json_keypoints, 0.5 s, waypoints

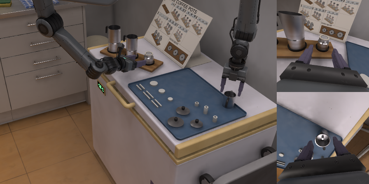R 124 -604 86, 0 0 -100, -15 -99 0, 66. L 308 -131 60, 85 -48 -22, -49 -87 0, 64. Base. Camera -1231 -519 951, 80 20 -57, 26 -97 3
{"right": {"points": [123.9, -603.7, 206.3, 130.4, -561.8, 86.2, 117.9, -646.6, 86.5]}, "left": {"points": [205.7, -73.7, 87.0, 287.3, -167.3, 60.0, 328.1, -94.4, 60.0]}, "base": [0.0, 0.0, 0.000]}

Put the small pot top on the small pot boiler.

{"right": {"points": [123.9, -602.8, 172.3, 130.7, -561.1, 52.1, 118.2, -645.8, 52.5]}, "left": {"points": [205.8, -74.0, 87.0, 287.4, -167.6, 60.1, 328.2, -94.7, 60.0]}}
